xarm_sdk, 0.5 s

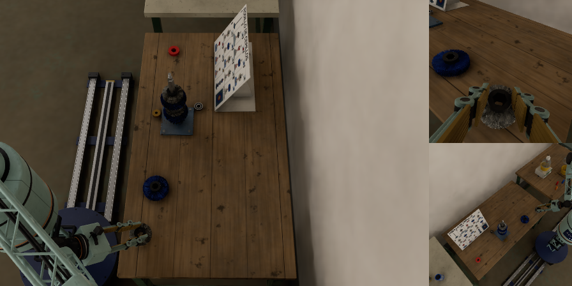R -46 -441 90, 40 -66 -64, -86 -51 0, 44. Base. Camera -522 -760 1712, 47 1 -88, 1 -100 -1
arm.set_servo_cartesian([-46.1, -441.2, 89.5, -179.6, -50.4, -59.3])
arm.set_gripper_position(215)
base.move(0.0, 0.0, 0.0)

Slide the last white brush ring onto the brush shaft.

arm.set_servo_cartesian([26.1, -503.8, 141.4, -180.0, -50.7, -55.7])
arm.set_gripper_position(167)
base.move(0.1, 0.1, 0.0)
